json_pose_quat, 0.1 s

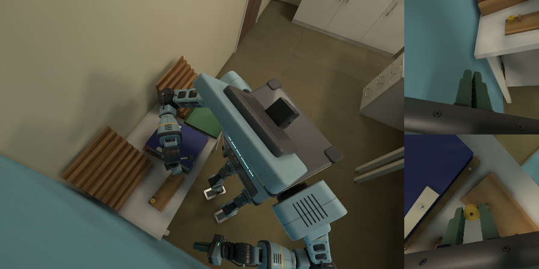R 322 -182 82, 0 0 -100, 1 100 0, 23. L 371 194 119, 75 -51 -43, -66 -48 -57, 4. Base. Camera 400 170 1126, -26 -41 -87, -90 44 6
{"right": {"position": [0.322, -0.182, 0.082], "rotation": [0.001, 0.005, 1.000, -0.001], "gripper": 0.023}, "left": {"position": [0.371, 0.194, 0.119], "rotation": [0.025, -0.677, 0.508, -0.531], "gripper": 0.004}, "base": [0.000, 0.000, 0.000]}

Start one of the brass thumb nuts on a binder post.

{"right": {"position": [0.315, -0.205, 0.115], "rotation": [-0.001, 0.006, 1.000, -0.002], "gripper": 0.000}, "left": {"position": [0.371, 0.194, 0.118], "gripper": 0.007}}
